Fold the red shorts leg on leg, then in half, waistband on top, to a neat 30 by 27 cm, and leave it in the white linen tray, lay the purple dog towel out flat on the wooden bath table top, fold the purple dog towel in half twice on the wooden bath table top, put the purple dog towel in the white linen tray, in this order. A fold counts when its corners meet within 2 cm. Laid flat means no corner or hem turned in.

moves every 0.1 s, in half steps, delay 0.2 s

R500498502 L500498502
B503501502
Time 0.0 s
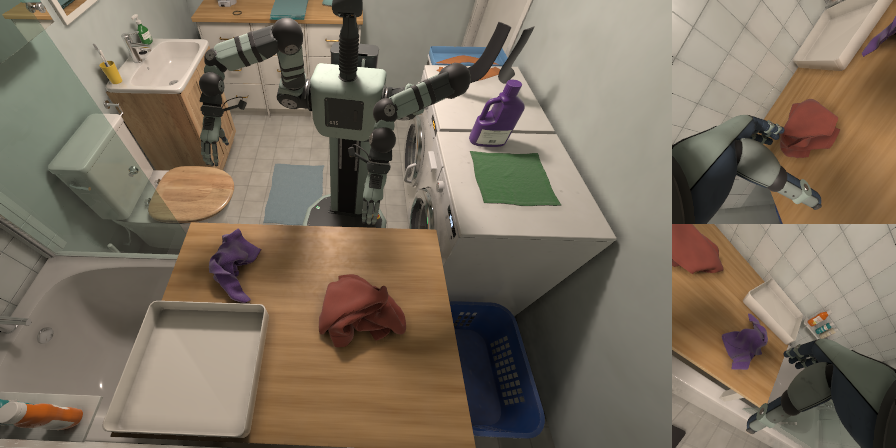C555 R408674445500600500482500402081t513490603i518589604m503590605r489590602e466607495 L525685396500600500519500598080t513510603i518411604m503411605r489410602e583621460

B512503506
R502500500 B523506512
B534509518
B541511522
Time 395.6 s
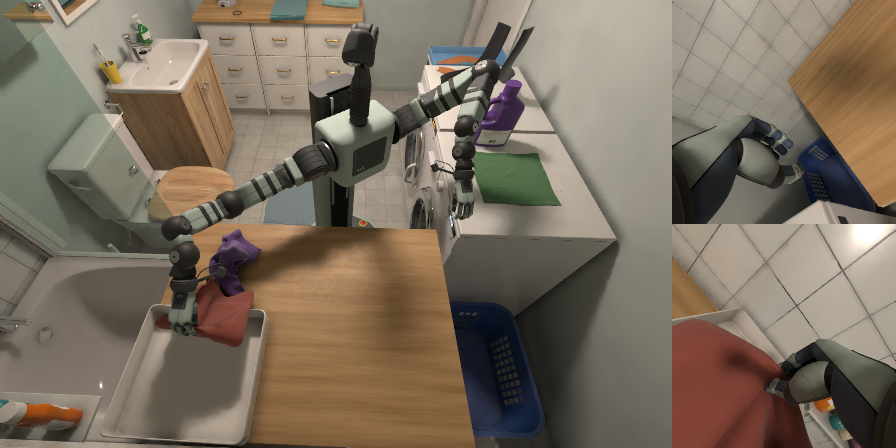C555 R407709313499596471496471405003t515528605i517546606m503542606r489537602e416696409 L602711411501599485491515599023t513479604i517443605m503443605r489443602e625641503

hold
E491500
E468500
E441500
E425500
E432500
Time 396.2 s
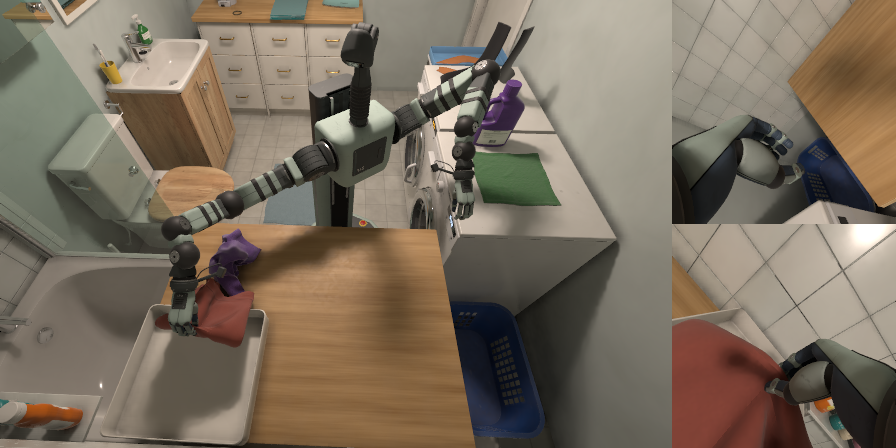C555 R407709313499596471496471405003t515528605i517546606m503542606r489537602e416696409 L602711411501599485491515599023t513479604i517443605m503443605r489443602e625641503

E456500
hold
hold
hold
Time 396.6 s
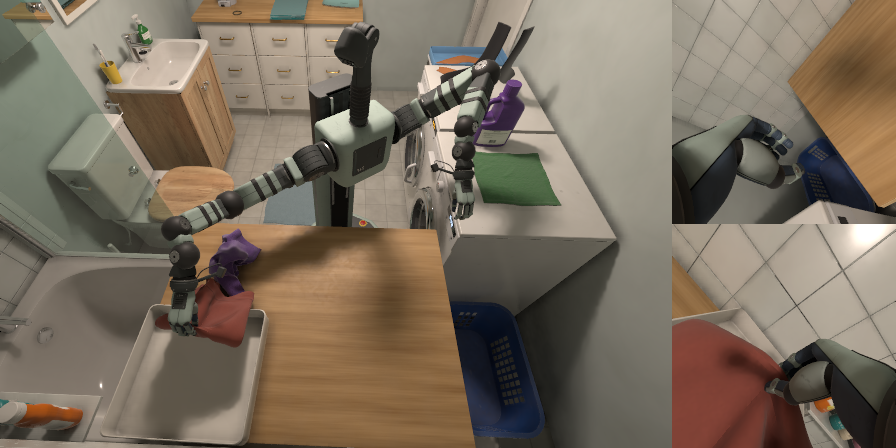C555 R407709313499596471496471405003t515528605i517546606m503542606r489537602e416696409 L602711411501599485491515599023t513479604i517443605m503443605r489443602e625641503

hold
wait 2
R500500503
R501506502
R500512500502500499500
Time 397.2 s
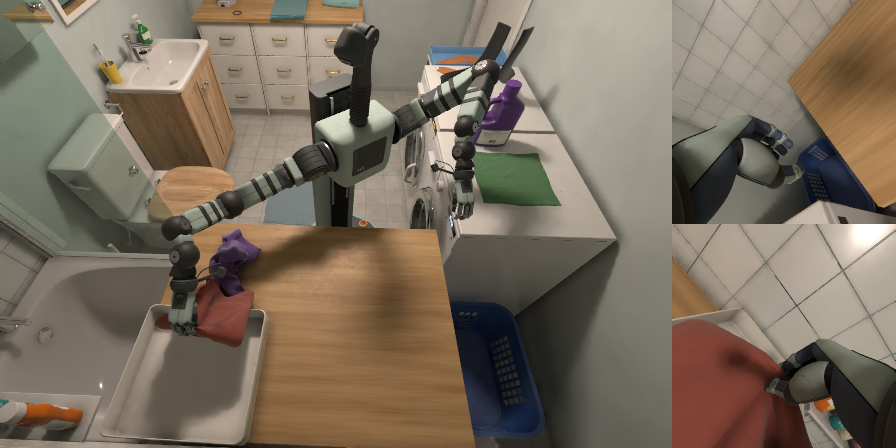C555 R407710313499596471496470405003t515528605i517546606m503542606r489537602e416696409 L602711411501599485491515599023t513479604i517443605m503443605r489443602e625641503

R500516497
R502518496503500500500e498494501
R502520496e497490502
R500518493503500500500e500490497
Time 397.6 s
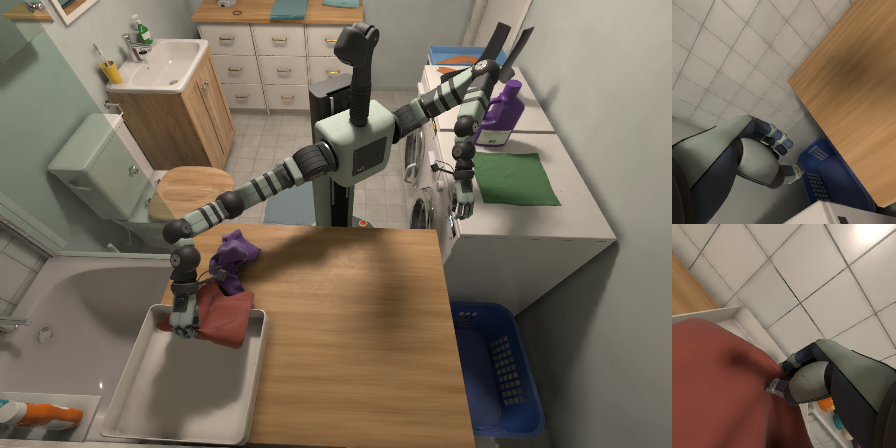C555 R407714312499596472497472404003t515528605i517546606m503542606r489537602e416696409 L602711411501599485491515599023t513479604i517443605m503443605r489443602e625641503

R500520490e502492493
R502518489502500499500e504494492
R500516490
R502514489
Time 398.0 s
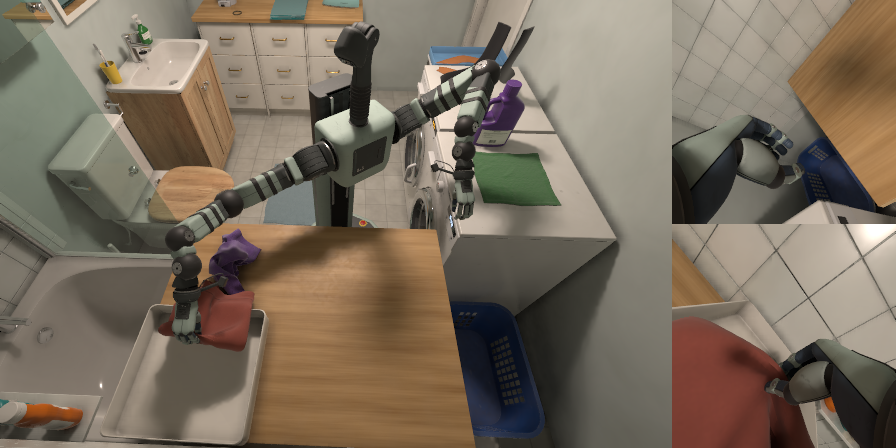C555 R407718310499597474497474403003t515528605i517546606m503542606r489537602e416694409 L602711411501599485491515599023t513479604i517443605m503443605r489443602e625641503

R501512487497502500500
R501512484496500501500
R500512483496500501500
R500508483494500499500
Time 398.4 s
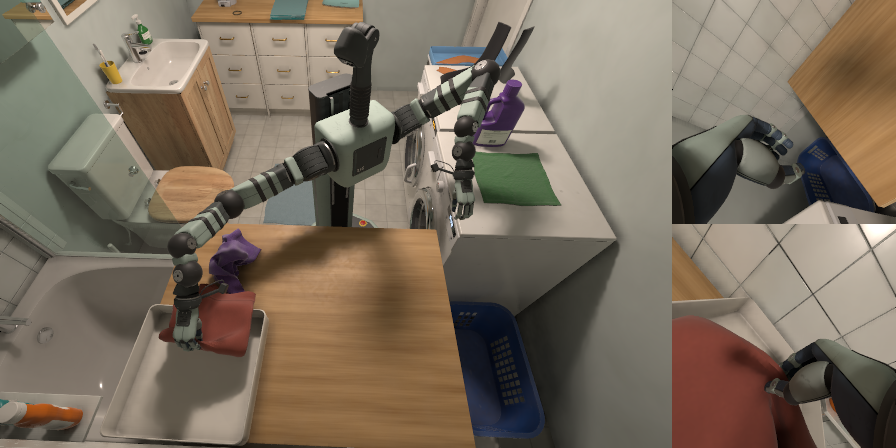C555 R407722306499596473497473404003t515528605i517546606m503542606r489537602e417694408 L602711411501599485491515599023t513479604i517443605m503443605r489443602e625641503

R501506484
R500504490497500500500
R500502493
R500500497498502501500
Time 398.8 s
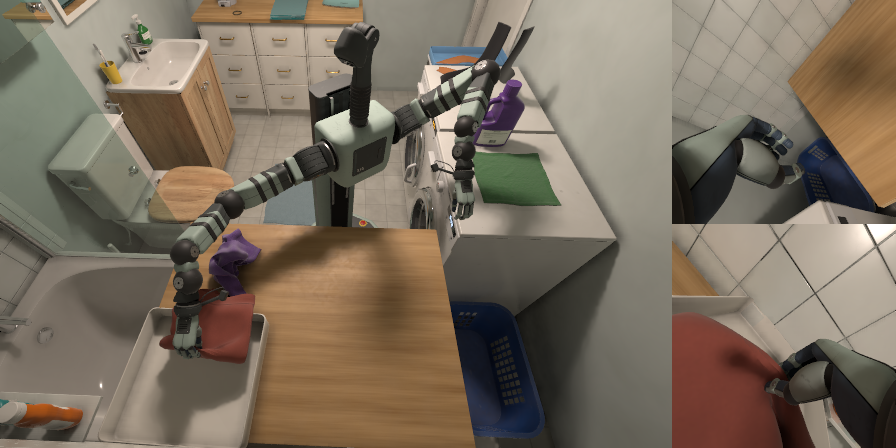C555 R406724302499596471497471404003t515528605i517546606m503542606r489537602e418692406 L602711411501599485491515599023t513479604i517443605m503443605r489443602e625641503

hold
hold
hold
hold
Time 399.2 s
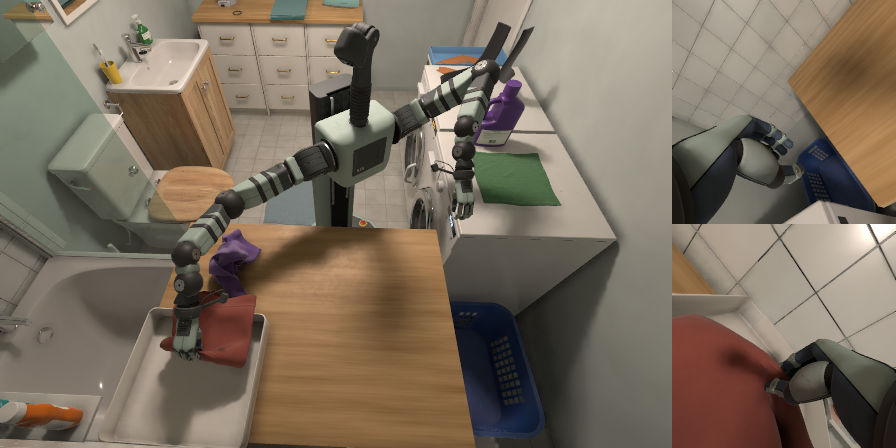C555 R406724302499596471496471404003t515528605i517546606m503542606r489537602e418692406 L602711411501599485491515599023t513479604i517443605m503443605r489443602e625641503

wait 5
R500498500497500500500
R501498494496500501500
R501500492494500499500
R502500486493500500500
R501502482491500502500
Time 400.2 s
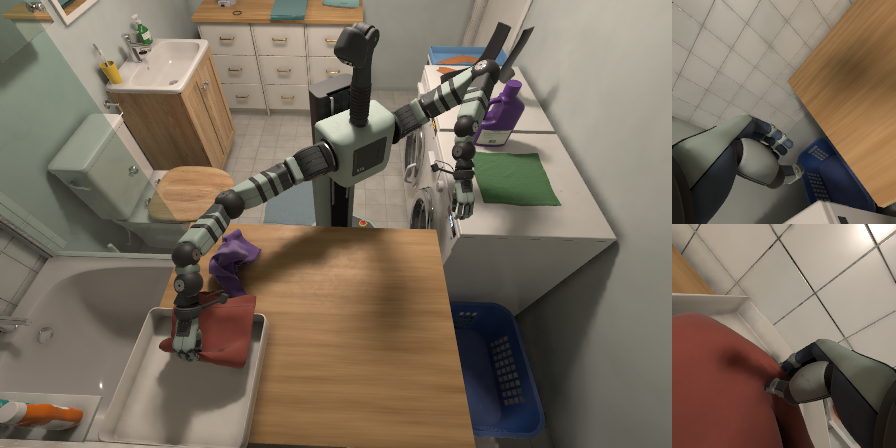C555 R406725301499595469496469405003t515528605i517546606m503542606r489537602e418692406 L602711411501599485491515599023t513479604i517443605m503443605r489443602e625641503

R502502479490500500500
R500504480490502500500
R500504480490500500500
R500504480490500500500
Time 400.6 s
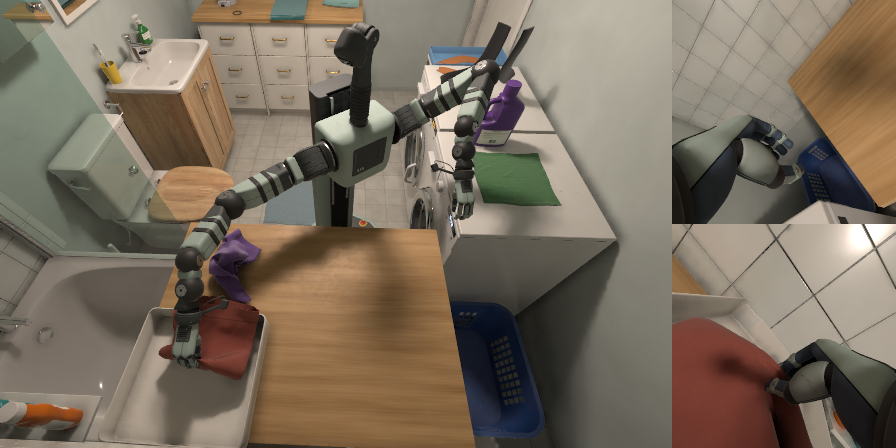C555 R406726296498593463497463407003t515528605i517546606m503542606r489537602e419691404 L602711411501599485491515599023t513479604i517443605m503443605r489443602e625641503

R501504482488500501500
R501504482487502499500
R500502480487502499500
R497504480486502501500
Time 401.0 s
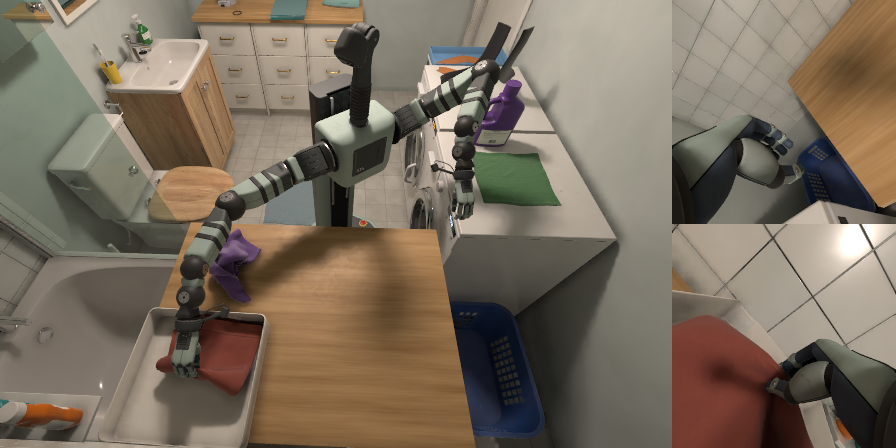C555 R406727290498590456497456410003t515528605i517546606m503542606r489537602e420689402 L602711411501599485491515599023t513479604i517443605m503443605r489443602e625641503

R500504480486500501500
R499504481486500501500
R499504481486500501500
R497504482486502501500
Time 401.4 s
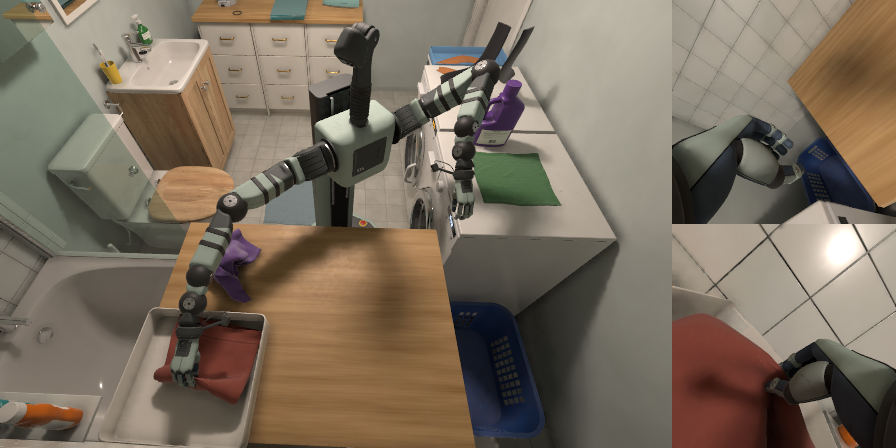C555 R406728285498586449496449414003t515529605i517546606m503542607r489537602e423688399 L602711411501599485491515599023t513479604i517443605m503443605r489443602e625641503

R501502482486502501500
R501502482487500499500
R502502486489500498500
R503502490490500500500
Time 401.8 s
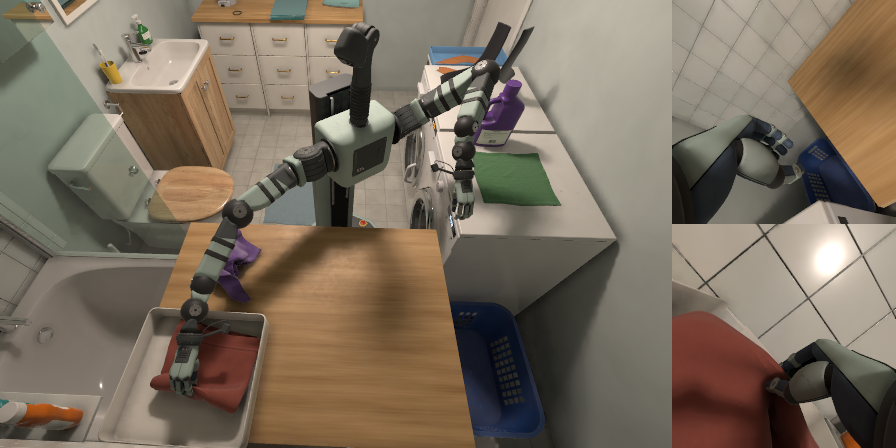C555 R406730280497580440497440420003t515529605i517546606m503542607r489537602e430690392 L602711411501599485491515599023t513479604i517443605m503443605r489443602e625641503

R501500494
hold
hold
R501496504
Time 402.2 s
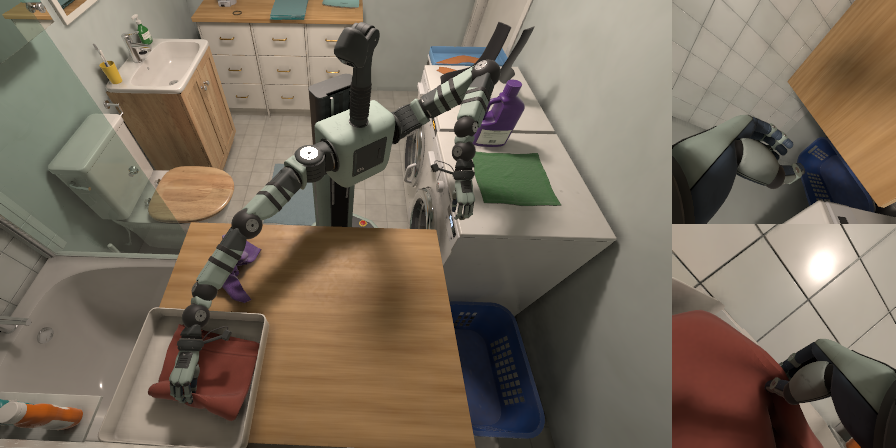C555 R406731277498577436497436423003t515529605i517547606m503542607r489537602e434696389 L602711411501599485491515599023t513479604i517443605m503443605r489443602e625641503

hold
hold
hold
hold
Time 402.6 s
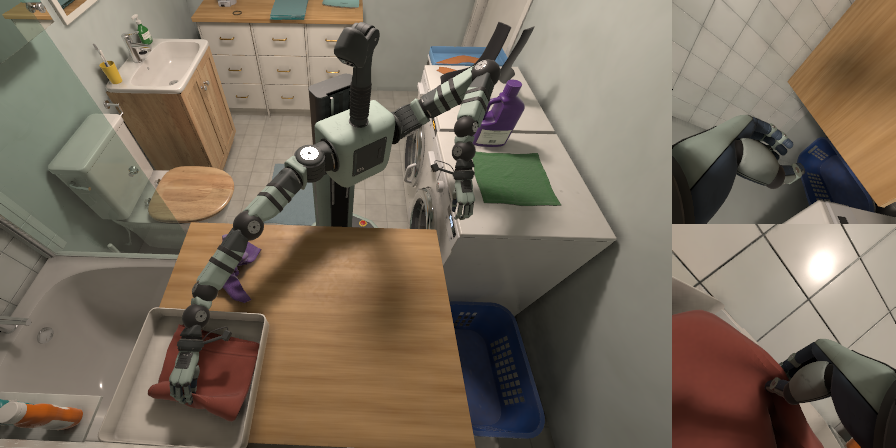C555 R406731277498577436497436423003t515529605i517547606m503542607r489537602e435696389 L602711411501599485491515599023t513479604i517443605m503443605r489443602e625641503

R501500504
R501504504
R502510503
R504514505
R504516505500500500500
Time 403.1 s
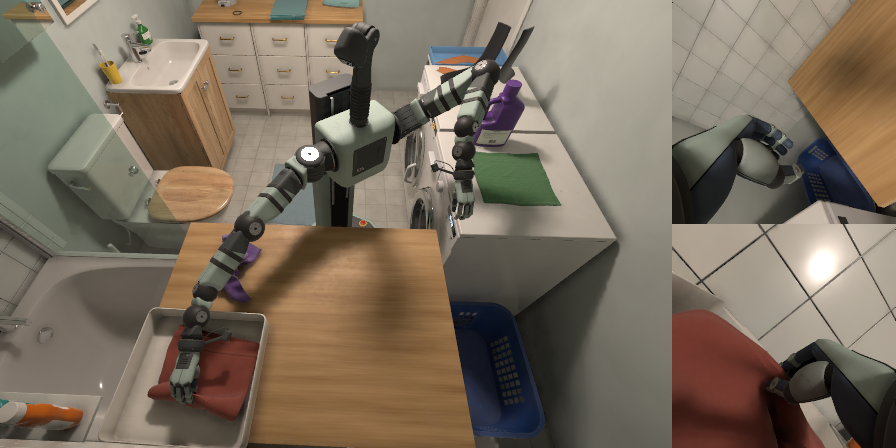C555 R406733277498577436497436423003t515529605i517547606m503542607r489537602e436699388 L602711411501599485491515599023t513479604i517443605m503443605r489443602e625641503

R502516506
R502518506502500499500
R503514508503500500500 Le500500497
R503508508507500500500e498488501
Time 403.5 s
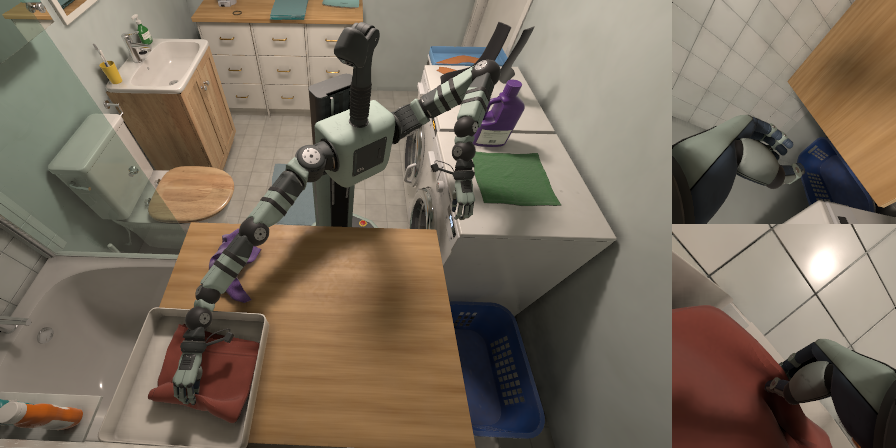C555 R407737277498577437497437423003t515529605i517547606m503542607r489537602e438704388 L602711411501599485491515599023t513479604i517443605m503443605r489443602e625642503

R501506512512500499500
R500506517514500499500
R501506524516500501500
R502506526514500499500
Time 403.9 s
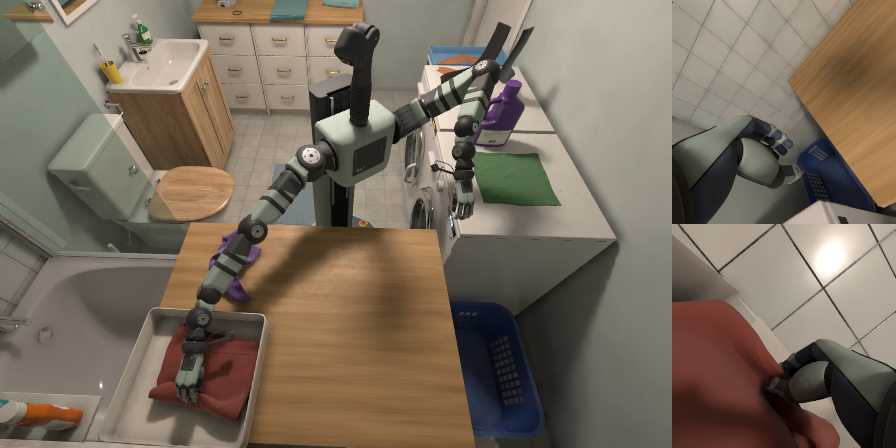C555 R407739278498581442497442419003t515529605i517547606m503542607r489537602e437701388 L602711411501599485491515599023t513479604i517443605m503443605r489443602e625641503

R503506525512500499500m503483490
R503504520510500500500
R501504514507500500500
R500502510504500499500
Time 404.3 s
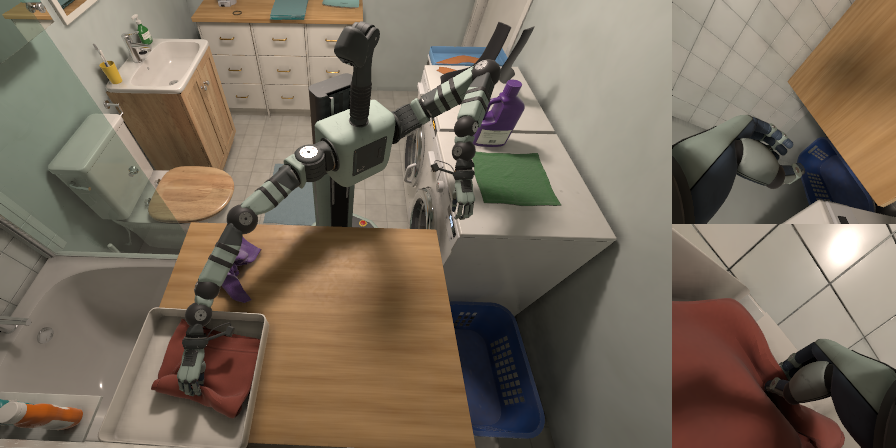C555 R407740283498587450497450413003t516529605i517547606m502542607r489537602e429692393 L602711411501599485491515599023t513479604i517443605m503443605r489443602e625641503

R499502506
hold
hold
hold
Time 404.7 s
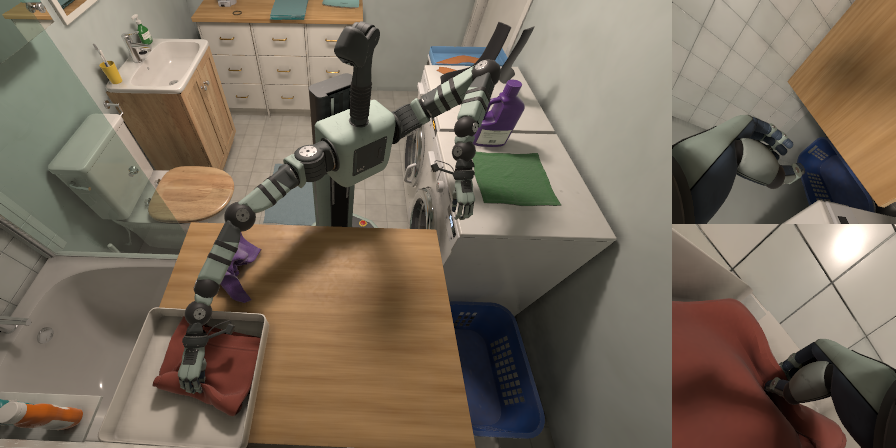C555 R407741284498587451497451413003t516529605i517547606m502542607r489537602e429691393 L602711411501599485491515599023t513479604i517443605m503443605r489443602e625641503

R497500500497502500500
R498498494494502499500
R498494487493502500500
R498492484490500500500
R499492486490500500500
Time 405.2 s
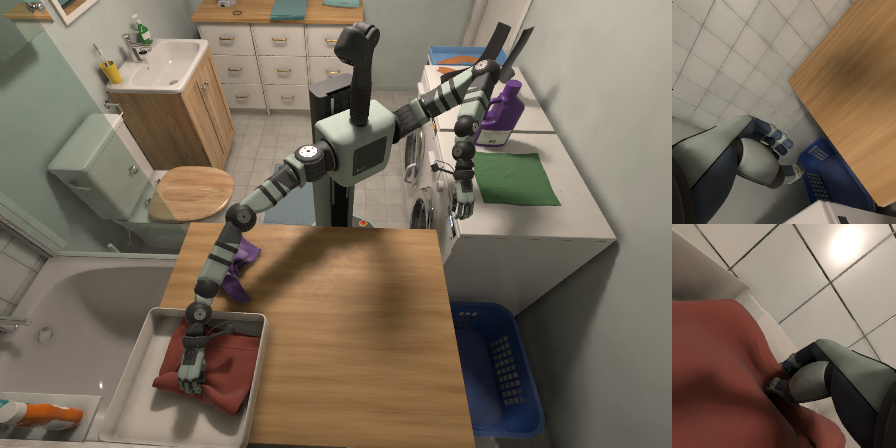C555 R407740283498586450497450414003t516529605i517546606m502542607r489537602e429692393 L602711411501599485491515599023t513479604i517443605m503443605r489443602e625641503

R503494490490500500500
hold
R501496502
Ri498470483
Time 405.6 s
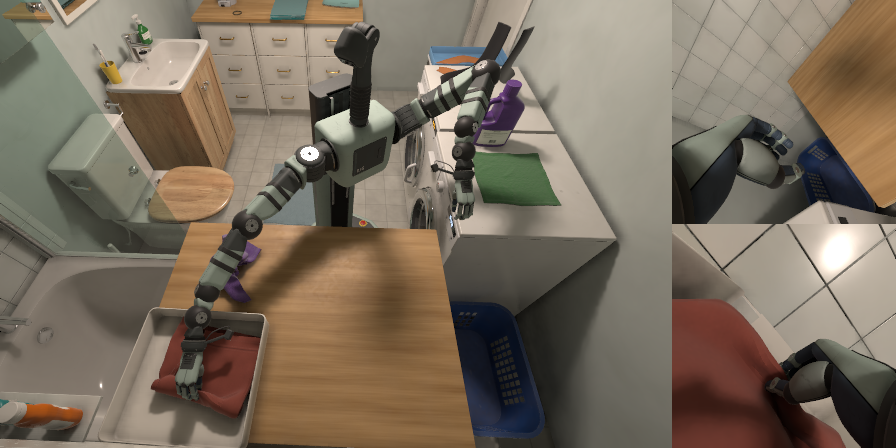C555 R406740280498583444497444417003t516529605i517547606m502542607r489537602e434697389 L602711411501599485491515599023t513479604i517443605m503443605r489443602e625641503

hold
R502496503
hold
hold
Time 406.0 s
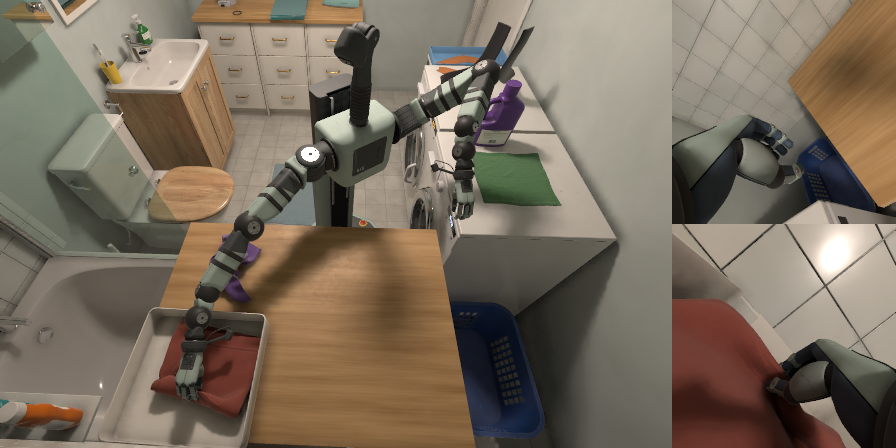C555 R406739279498582443497443418003t516529605i517547606m502542607r489537602e435698389 L602711411501599485491515599023t513479604i517443605m503443605r489443602e625641503

Rt498521492i500492496m501504499r500509501
Rt494502499i500508501m502509500
Ri499509501m501509500r501509500
Ri499509500m501509499r502509499
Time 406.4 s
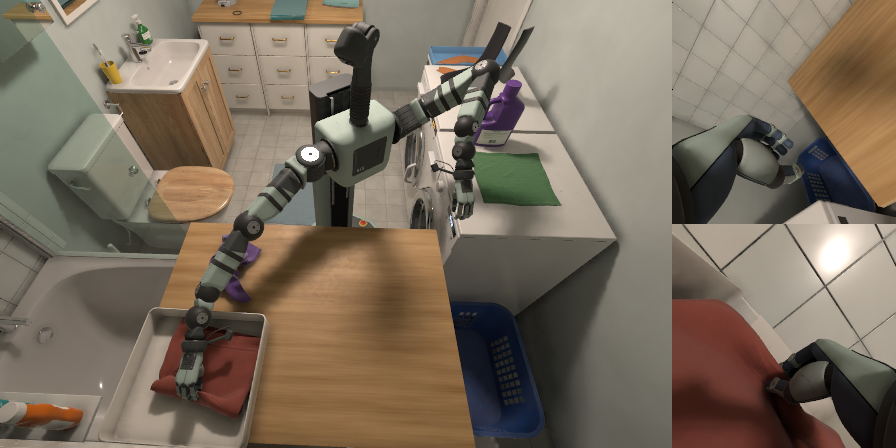C555 R406739279498582443497443418005t515529605i518548607m502545607r488542603e434697389 L602711411501599485491515599023t513479604i517443605m503443605r489443602e625641503

Ri500509500m500509499r502510500
Ri500508499m500509498r501511500
Rt499501500i501509499m500511499r500513500
Ri501509499m500512500r499513500
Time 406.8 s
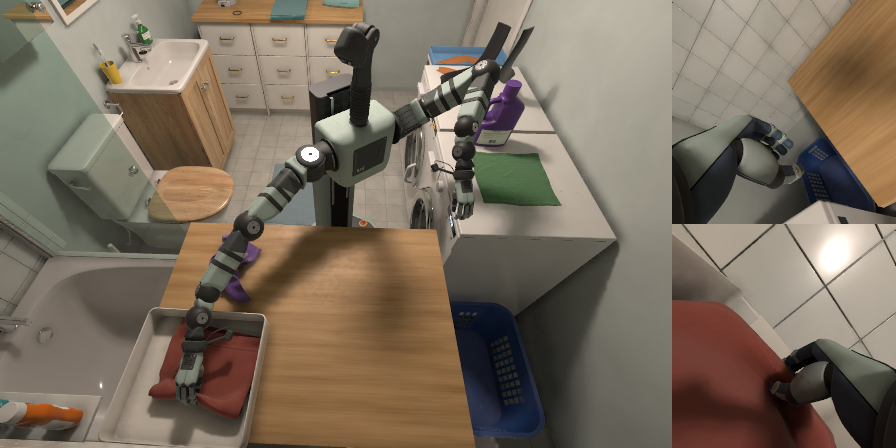C555 R407739279498582443497443418015t510530604i517560607m504557606r490554603e434697389 L602711411501599485491515599023t513479604i517443605m503443605r489443602e625641503

Ri501510499m500512500r499513500
Rr499510499
hold
hold
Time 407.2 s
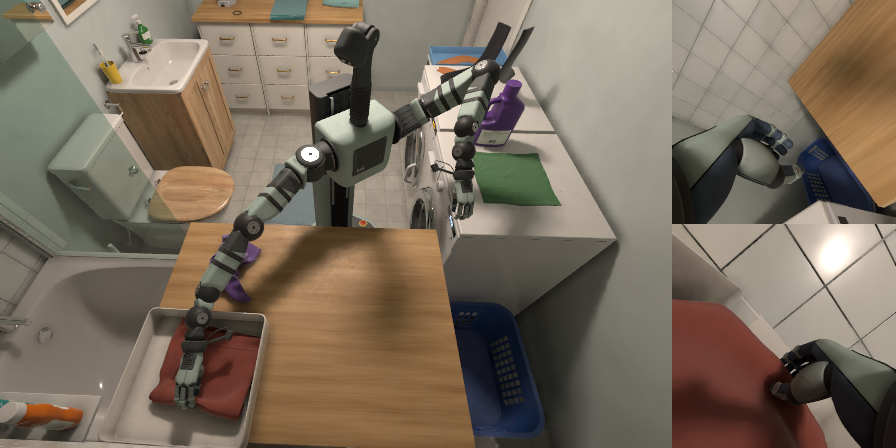C555 R406739279498582443497443418027t509531604i518571606m504571606r490569603e434697389 L602711411501599485491515599023t513479604i517443605m503443605r489443602e625641503

Rr500501500
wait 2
R501492502498500501500
R502484499496500501500
R502474496493500500500
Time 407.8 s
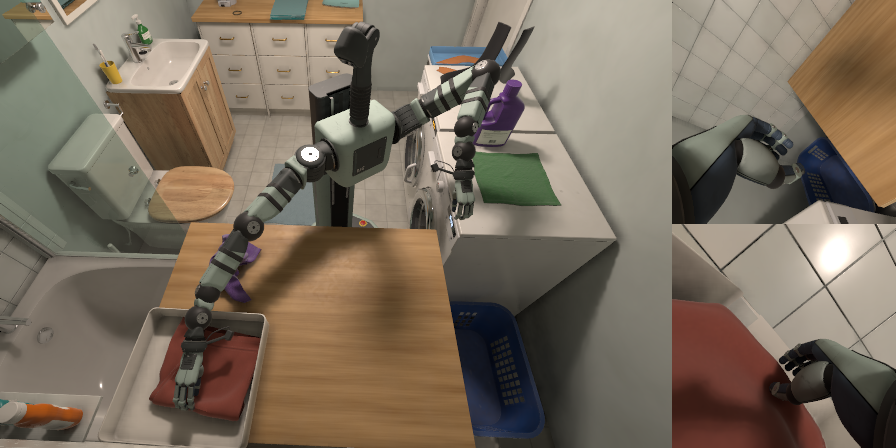C555 R406739279498582443497443418029t509531604i518573606m503573605r489574602e434697389 L602711411501599485491515599023t513479604i517443605m503443605r489443602e625641503

R500464497493500500500
R501456502497500500500
R500450507504500499500
R501446512508500501500
